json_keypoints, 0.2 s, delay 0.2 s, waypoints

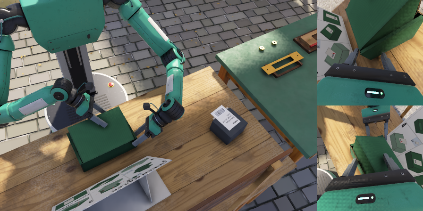R 548 -7 894, 51 57 -64, 86 -29 42, 81. L 660 90 833, -2 -79 -62, -78 40 -48, 70. Camera 1195 -130 1935, -49 29 -83, 44 90 5
{"right": {"points": [487.3, -76.2, 970.7, 504.7, 7.4, 872.5, 591.5, -21.8, 914.7]}, "left": {"points": [662.6, 184.6, 907.3, 625.3, 108.4, 811.2, 695.5, 72.4, 854.8]}}

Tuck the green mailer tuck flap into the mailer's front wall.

{"right": {"points": [478.0, -76.7, 960.6, 493.0, 13.1, 865.9, 584.9, -28.8, 901.1]}, "left": {"points": [662.0, 184.5, 907.4, 625.7, 108.2, 811.0, 696.0, 72.7, 854.7]}}
